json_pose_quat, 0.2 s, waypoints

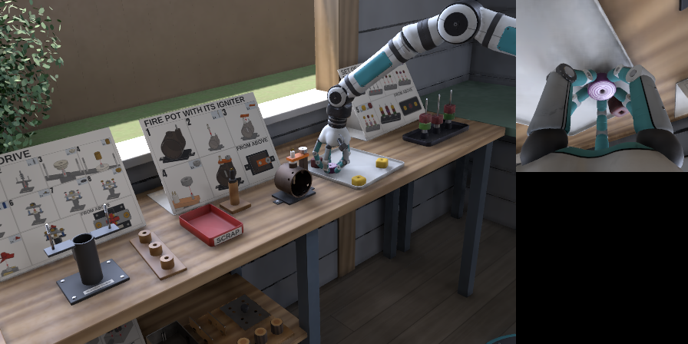R 775 4 24, 15 0 -99, 97 -21 15, 40, tips 0 -27 146, 26 -9 146, 16 23 147, -17 23 146, -28 -9 146. Base. Camera 47 1325 665, 57 -72 -40, -80 -59 -7
{"arm": {"position": [0.775, 0.004, 0.024], "rotation": [0.047, 0.774, 0.628, 0.060], "gripper": 0.040, "thumb": [0.000, -0.027, 0.146], "index": [0.026, -0.009, 0.146], "middle": [0.016, 0.023, 0.147], "ring": [-0.017, 0.023, 0.146], "little": [-0.028, -0.009, 0.146]}, "base": [0.000, 0.000, 0.000]}

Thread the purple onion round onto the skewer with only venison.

{"arm": {"position": [0.775, 0.004, 0.032], "rotation": [0.052, 0.774, 0.628, 0.064], "gripper": 0.025, "thumb": [0.000, -0.017, 0.142], "index": [0.011, -0.004, 0.139], "middle": [0.007, 0.010, 0.139], "ring": [-0.009, 0.012, 0.140], "little": [-0.013, -0.004, 0.140]}}
